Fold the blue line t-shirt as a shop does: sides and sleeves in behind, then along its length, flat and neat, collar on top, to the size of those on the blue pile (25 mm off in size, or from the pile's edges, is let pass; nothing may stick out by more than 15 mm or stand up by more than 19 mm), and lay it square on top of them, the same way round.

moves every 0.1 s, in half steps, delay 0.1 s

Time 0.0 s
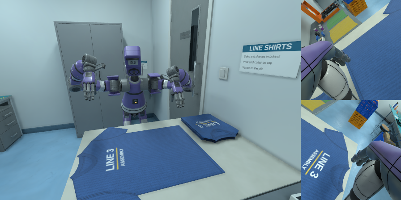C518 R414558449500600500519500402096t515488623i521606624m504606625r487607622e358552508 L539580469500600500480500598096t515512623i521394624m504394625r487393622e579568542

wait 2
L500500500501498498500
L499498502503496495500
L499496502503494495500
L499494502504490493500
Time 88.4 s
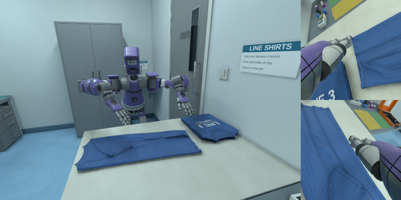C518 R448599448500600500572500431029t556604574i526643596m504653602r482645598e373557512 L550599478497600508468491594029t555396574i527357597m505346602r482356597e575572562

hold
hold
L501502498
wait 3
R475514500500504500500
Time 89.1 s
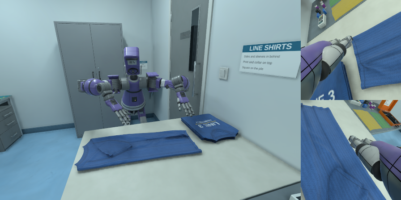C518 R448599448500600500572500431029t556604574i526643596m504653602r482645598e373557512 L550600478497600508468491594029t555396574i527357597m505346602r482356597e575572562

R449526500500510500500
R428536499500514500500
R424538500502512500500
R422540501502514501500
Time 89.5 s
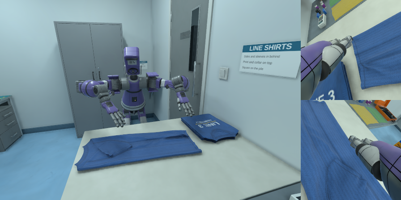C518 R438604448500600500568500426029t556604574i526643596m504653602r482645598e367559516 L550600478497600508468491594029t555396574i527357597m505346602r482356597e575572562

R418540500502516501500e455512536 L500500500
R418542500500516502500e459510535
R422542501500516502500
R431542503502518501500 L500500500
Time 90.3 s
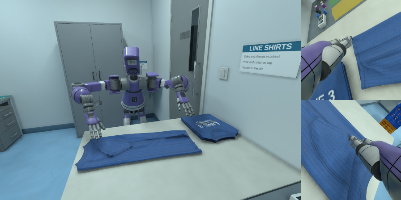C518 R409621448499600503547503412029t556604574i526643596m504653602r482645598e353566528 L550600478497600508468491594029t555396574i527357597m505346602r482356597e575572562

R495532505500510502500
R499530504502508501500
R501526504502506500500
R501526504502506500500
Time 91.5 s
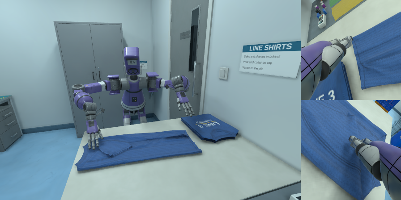C518 R407636450498600507532507405029t556604574i526643596m504653602r482645598e354570527 L550600478497600508468491594029t555396574i527357597m505346602r482356597e575572562

R500508500
R500506500
R500506500
R500506500
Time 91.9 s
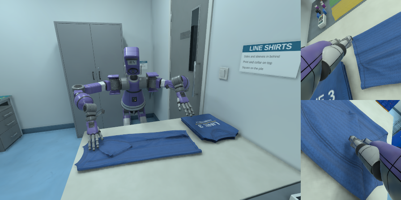C518 R407638450498600507532507406029t556604574i526643596m504653602r482645598e354570527 L550600478497600508468491594029t555396574i527357597m505346602r482356597e575572562

hold
R500502500
R500502500
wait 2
R496502499
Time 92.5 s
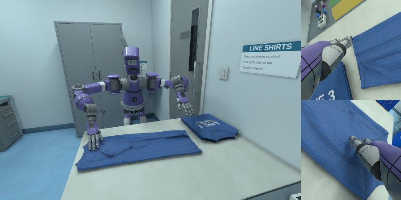C518 R407638450498600506532506405030t556604574i526643596m504654601r482645598e354571527 L550600478497600508468491594029t555396574i527357597m505346602r482356597e575572562

R489502498
R483500498m500499502
R481500497e499492502
R481500497
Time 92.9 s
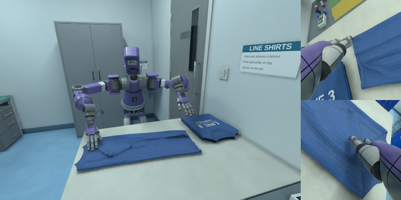C518 R405638450498600506532506406030t556604574i526643596m505654601r482645598e353571527 L550600478497600508468491594029t555396574i527357597m505346602r482356597e575572562

R480502495
R479504497
R476500496m499499501
R476500496
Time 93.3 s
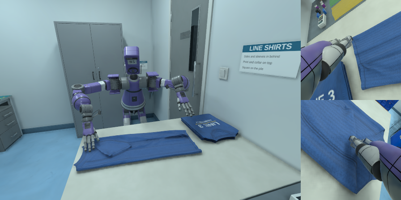C518 R400638449498600506532507406030t556604574i526643596m505654602r482645598e352570529 L550600478497600508468491594029t555396574i527357597m505346602r482356597e575572562

R474500496m498499501
R474502496
R474502494
R476500494
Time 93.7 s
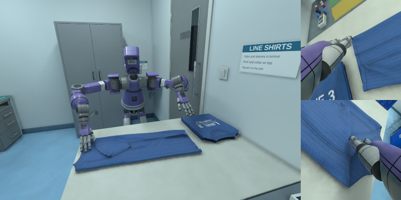C518 R395638448498600506532507406030t556604574i526643596m505654601r482645598e351570530 L550600478497600508468491594029t555396574i527357597m505346602r482356597e575572562

R476500496m498498501
R476502496
R479502497
R481500497
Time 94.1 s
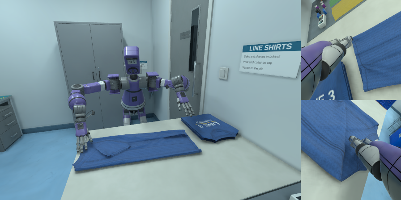C518 R390638447498600506532507406029t556604574i526643596m504653601r482645598e350570531 L550600478497600508468491594029t555396574i527357597m505346602r482356597e575572562

R483500496m499499502
R485500496
R487500497
R491502498
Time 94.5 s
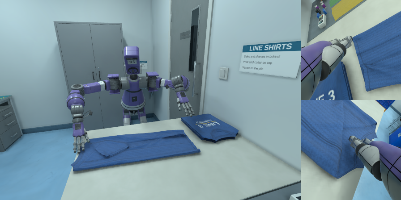C518 R386638446498600506532507406030t556604574i526643596m504654602r482645598e349571532 L550600478497600508468491594029t555396574i527357597m505346602r482356597e575572562

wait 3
Rm500499501
hold
Rm501500501
hold
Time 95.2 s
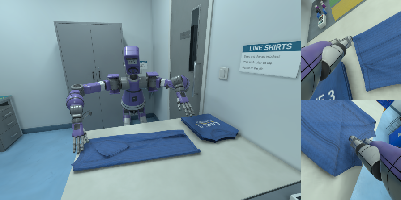C518 R386638446498600506532507406029t556604574i526643596m504653602r482645598e349571532 L550600478497600508468491594029t555396574i527357597m505346602r482356597e575572562

hold
R502494500502500501500
R502486500m501500500
R504480499504500501500m500501498
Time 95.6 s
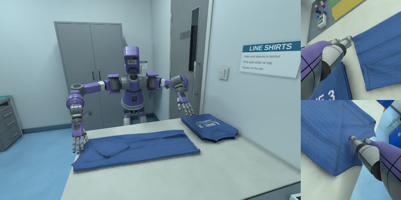C518 R386638446498600507532507406030t556604574i526643596m504654602r482645598e349570532 L550600478497600508468491594029t555396574i527357597m505346602r482356597e575572562

R504478501507500502500m500502497
R509476502509502502500
R511476502509502502500m500501498
R517476502509502504500
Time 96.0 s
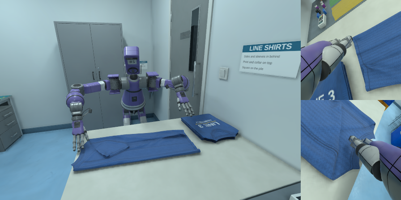C518 R387634447496599511531512406029t556604574i526643596m504652604r482645598e350569531 L550600478497600508468491594029t555396574i527357597m505346602r482356597e575572562

R528478505512502505500
R547478509515504504500
R561480512515504504500e529482468
R561486512515504504500e533480467
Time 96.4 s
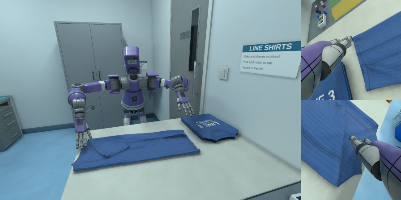C518 R395628449494597521528522407028t556604574i526643596m504651606r482645598e356566525 L550600478497600508468491594029t555396574i527357597m505346602r482356597e575572562

R546492511514502505500
R532498506509502502500
R515510504
R508516500502500500500
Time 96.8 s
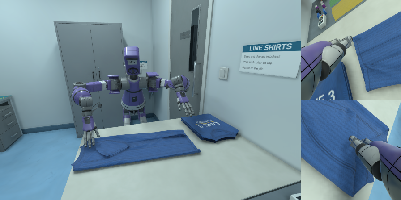C518 R404627451492595529526530408028t556604574i526643596m504651606r482645598e360564521 L550600478497600508468491594029t555396574i527357597m505346602r482356597e575572562

R506520501
R502522500
R500522500
R500518500
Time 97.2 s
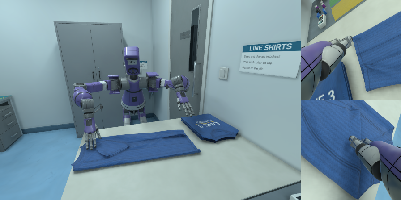C518 R404630451492595530526531409028t556604574i526643596m504651606r482645598e361565520 L550600478497600508468491594029t555396574i527357597m505346602r482356597e575572562

Rm500503496
Rm500502497
Rm500502497
Rm500502496
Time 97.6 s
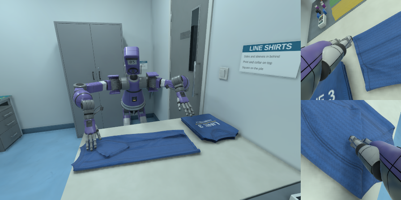C518 R405632451492596528526529408030t556604574i526643596m504654602r482645598e360566521 L550600478497600508468491594029t555396574i527357597m505346602r482356597e575572562

Rm500502496
R494506501m500502495
R492506500m500502495
R485506499m500503494
R483504498m499503493
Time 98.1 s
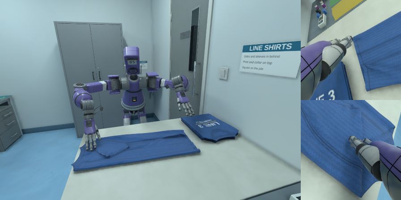C518 R404632451492596528527529408031t556604574i526643596m505656599r482645598e360566521 L550600478497600508468491594029t555396574i527357597m505346602r482356597e575572562

R481504497m498503493
R483502496m498502494
R483500498m498500497
R485500497m500494509
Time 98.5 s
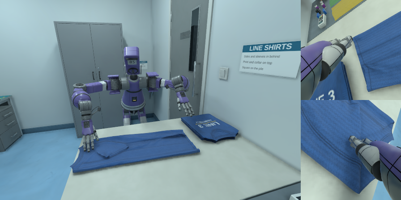C518 R400633450492595529527531409032t556604574i526643596m504659593r482645598e359567521 L550600478497600508468491594029t555396574i527357597m505346602r482356597e575572562

R487500497m500495510
R489500497
R492502500m500496506
hold
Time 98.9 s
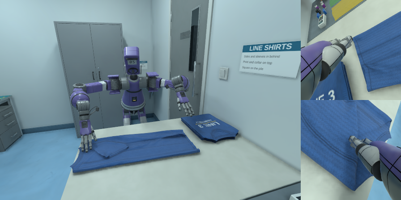C518 R398632449492595529527530408031t556604574i526643596m505657598r482645598e359567522 L550600478497600508468491594029t555396574i527357597m505346602r482356597e575572562

hold
Rm499495505
Rm499495505
R498506500m499495506
R498508500m498495506
R499512502
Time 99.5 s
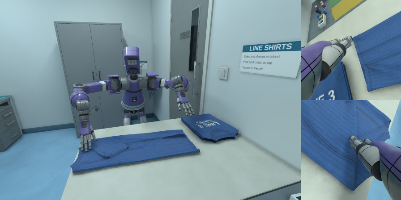C518 R397632449492596528527529408030t556604574i526643596m505654600r482645598e358567522 L550600478497600508468491594029t555396574i527357597m505346602r482356597e575572562

R499516502
R497518503
R497520503m498495506
Rm498494507
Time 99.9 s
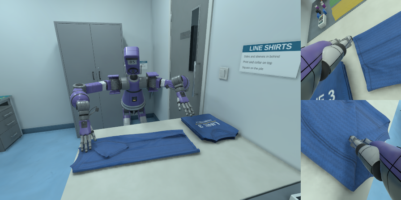C518 R397633449493596526527527408030t556604574i526643596m505655600r482645598e358567523 L550600478497600508468491594029t555396574i527357597m505346602r482356597e575572562

Rm498493508
Rm498492509
Rm498491509
Rm498491510
R497514503m498490510
R493514504
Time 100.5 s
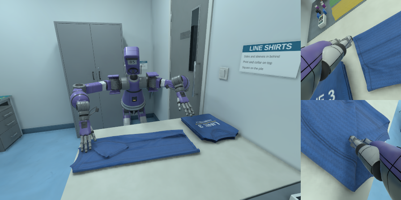C518 R398633449493596525527526407031t556604574i526643596m505655599r482645598e358567523 L550600478497600508468491594029t555396574i527357597m505346602r482356597e575572562

R490514502m497490511
R489514505m497490511
R489514505m496489511
R488516503m495489512
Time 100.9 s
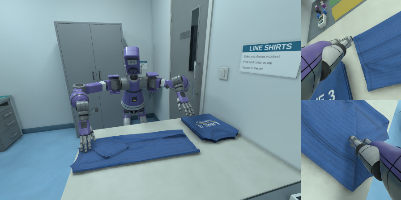C518 R397633449493596525528526408030t556604574i526643596m506655600r482645598e357568523 L550600478497600508468491594029t555396574i527357597m505346602r482356597e575572562

R488516503
R487516505m494489512
R486516503m494488512
R486516503
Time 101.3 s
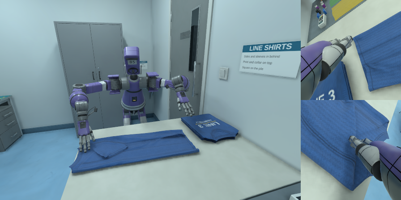C518 R396633448493597525528526408030t556604574i526643596m506655601r482645598e357568523 L550600478497600508468491594029t555396574i527357597m505346602r482356597e575572562

R486516503
R486516503m494488511
R486516503m494488511
R487518505m494488511
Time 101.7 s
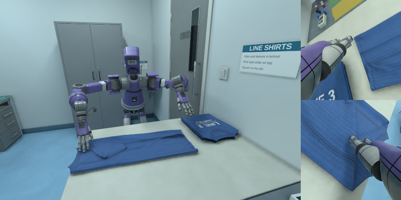C518 R394633448493597525528526408030t556604574i526643596m505654602r482645598e357568523 L550600478497600508468491594029t555396574i527357597m505346602r482356597e575572562

R487518505
R487518505m494489511
R487518505
R487518505
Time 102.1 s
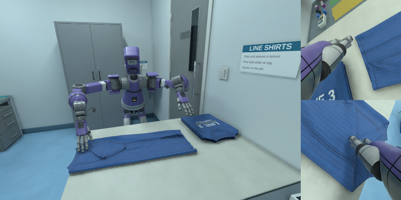C518 R393633448493597525528526408029t556604574i526643596m505653602r482645598e356568524 L550600478497600508468491594029t555396574i527357597m505346602r482356597e575572562

hold
R493516504m494488511
hold
hold
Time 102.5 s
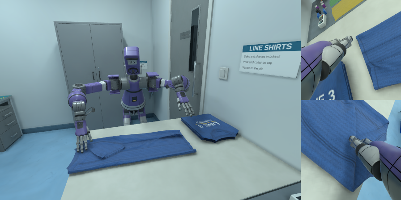C518 R392633447493597525528526408029t556604574i526643596m504653602r482645598e356568524 L550600478497600508468491594029t555396574i527357597m505346602r482356597e575572562

hold
Rm496489511
R493518506
hold
R489518505
R487518505m497489511
R486518503
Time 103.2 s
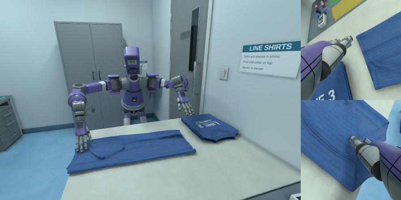C518 R391633447493597525528526407030t556604574i526643596m504654602r482645598e356568524 L550600478497600508468491594029t555396574i527357597m505346602r482356597e575572562

R488518503
R488516503
R487518505m495488511
R487518505
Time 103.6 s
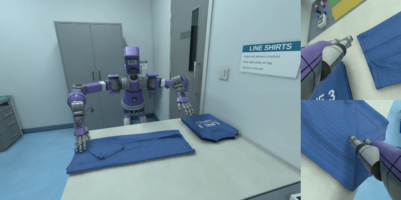C518 R390633447493597525528526407030t556604574i526643596m505654602r482645598e356568524 L550600478497600508468491594029t555396574i527357597m505346602r482356597e575572562

R487518505
R486516503
R486516503
R489518505
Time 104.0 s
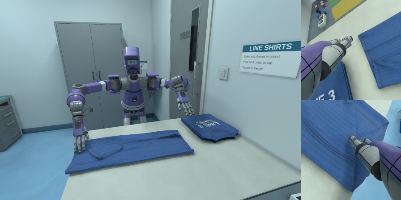C518 R389633447493597525528526407029t556604574i526643596m505653602r482645598e356568524 L550600478497600508468491594029t555396574i527357597m505346602r482356597e575572562

R489516505
R491508504
R493500506
R495494505m495490510
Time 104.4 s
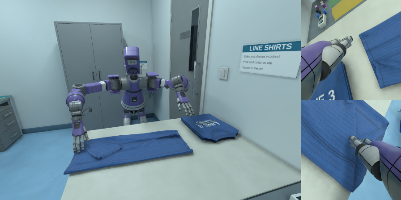C518 R387632447493596526528527408028t556604574i526643596m502650605r482645598e356568525 L550600478497600508468491594029t555396574i527357597m505346602r482356597e575572562

R499490504m497492507
R501488504m499496504
R505486503m500499501
R511488502m502503498
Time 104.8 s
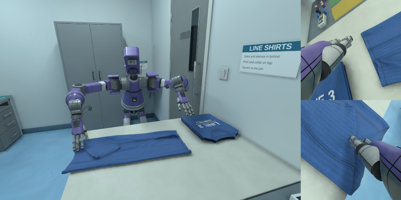C518 R387630448492595529527530408025t556604574i526643596m500644611r482645598e356567524 L550600478497600508468491594029t555396574i527357597m505346602r482356597e575572562

R519490503m504507493e506490492
R528494505m504508492e507486494
R531496507e505490497
R526498506e503500497
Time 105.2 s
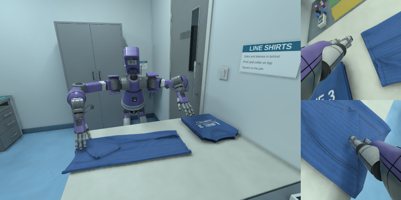C518 R392628449492595530526531409029t556604574i526643596m504653603r482645598e357565523 L550599478497600508468491594029t555396574i527357597m505346602r482356597e575572562

R520506505e503500497
R511510503e501504498
R507516502e501506498
R503524503
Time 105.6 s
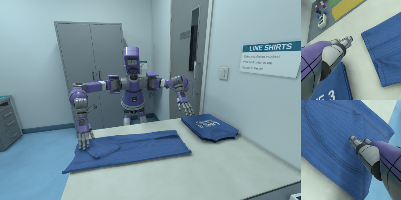C518 R395630450492595530526531409029t556604574i526643596m504653602r482645598e358566522 L550600478497600508468491594029t555396574i527357597m505346602r482356597e575573562

R502522500
R500526500
R500526502
hold
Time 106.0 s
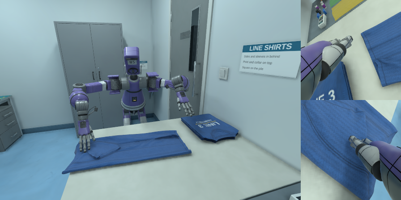C518 R396633449492596528526529408031t556604574i526644596m504657598r482645598e358567523 L550599478497600508468491594029t555396574i527357597m505346602r482356597e575572562

R497516503i501499501m500495506
R494514501i501499502m500494507
R492514502m500493508
R490514502m499493508
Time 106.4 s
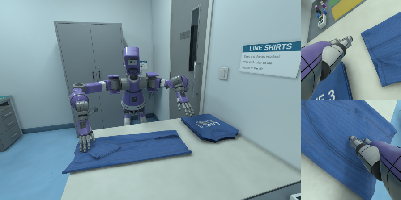C518 R396633449493596526527527407031t556604574i527644596m506657598r482645598e357567523 L550600478497600508468491594029t555396574i527357597m505346602r482356597e575572562

R488514503m499492509
R486514503m498492510
R486514503m497491510
R486514503i499498502m496490511
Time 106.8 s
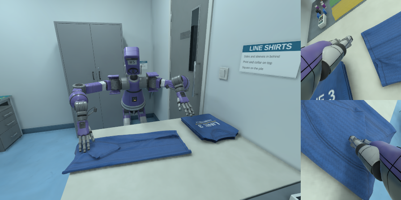C518 R394633449493596525528526408031t556604574i528644596m507657598r482645598e357567524 L550600478497600508468491594029t555396574i527357597m505346602r482356597e575572562

R486514501m495490512
R486514503i498499501m495489512
R486516503m494489512
R486516503m494489511
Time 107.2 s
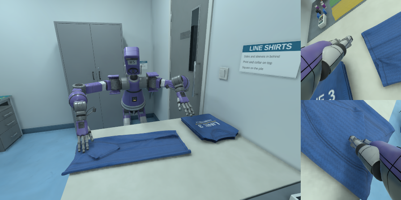C518 R393633448493597525528526408030t556604574i527643597m507655600r482645598e356568524 L550600478497600508468491594029t555396574i527357597m505346602r482356597e575572562

R484516504m493488511
R484516504m493488511
R484516504
R486516503m494489511
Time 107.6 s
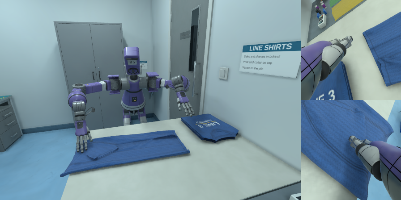C518 R392633448493597525528526408029t556604574i526643598m505654601r482645598e356568524 L550600478497600508468491594029t555396574i527357597m505346602r482356597e575572562

R486516503i501500500m494489511
R486518503
R484518504i501500499m495489511
R484518504
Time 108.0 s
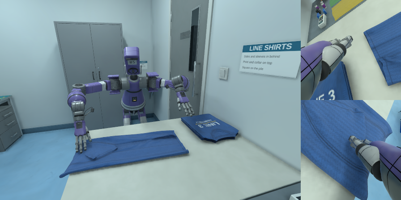C518 R390633447493597525528526408029t556604574i526643598m504654601r482645598e356568524 L550600478497600508468491594029t555396574i527357597m505346602r482356597e575572562

R484518504m495489512
R485518506i501501500
R485518506
R484518504
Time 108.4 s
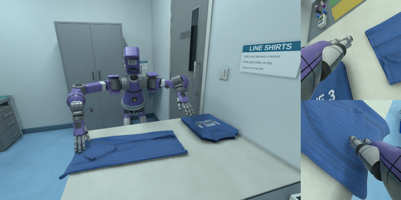C518 R389633447493597524528525407030t556604574i527644596m505654601r482645598e356568525 L550600478497600508468491594029t555396574i527357597m505346602r482356597e575572562

R486518503i500499500m494488512
Ri500500499
Ri499500500
Rm495487512
